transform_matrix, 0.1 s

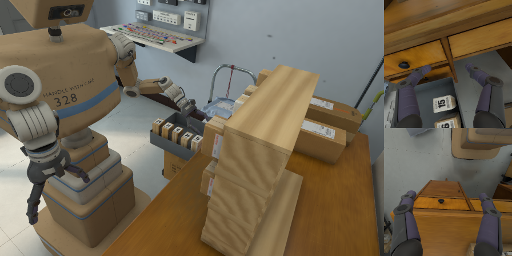R 349 -279 406, 0 0 -100, 0 100 0, 126, tips 0 -74 146, 0 74 147. L 418 412 259, 84 -7 -54, -18 -97 -17, 71, tips 0 44 146, 0 -43 146. Base. Camera 787 -456 915, -36 73 -58, 86 50 8
right matrix: -1.000 -0.001 -0.002 0.349 -0.001 1.000 -0.001 -0.279 0.002 -0.001 -1.000 0.406; gripper: 0.126; thumb: 0.000 -0.074 0.146; index: 0.000 0.074 0.147
left matrix: 0.513 -0.182 0.839 0.418 -0.237 -0.969 -0.066 0.412 0.825 -0.165 -0.540 0.259; gripper: 0.071; thumb: 0.000 0.044 0.146; index: 0.000 -0.043 0.146
base: 0.000 0.000 0.000

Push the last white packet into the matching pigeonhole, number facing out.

right matrix: -1.000 -0.001 -0.001 0.349 -0.001 1.000 0.000 -0.279 0.001 0.000 -1.000 0.406
left matrix: 0.621 -0.119 0.775 0.391 -0.146 -0.989 -0.035 0.443 0.770 -0.091 -0.632 0.219
